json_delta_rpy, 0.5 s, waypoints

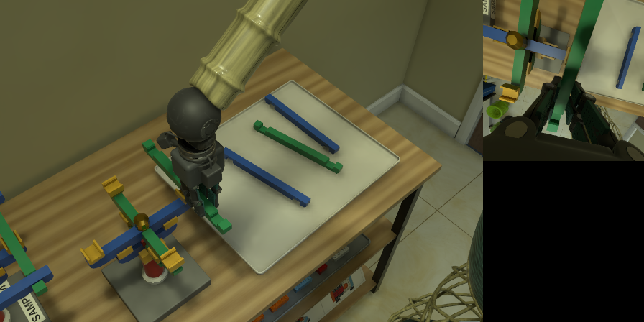R 699 110 293, 1 0 -100, -51 -86 -1, 19. Base. Camera 420 650 1147, 22 -59 -78, -94 -34 0

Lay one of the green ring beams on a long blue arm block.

{"arm": {"position": {"x": 0.7, "y": -1.9, "z": -4.0}, "rotation": {"roll": 0.0, "pitch": -0.1, "yaw": 0.0}, "grip": 0.08}, "base": {"forward": 0.1, "left": 0.0, "turn_left": 0.0}}
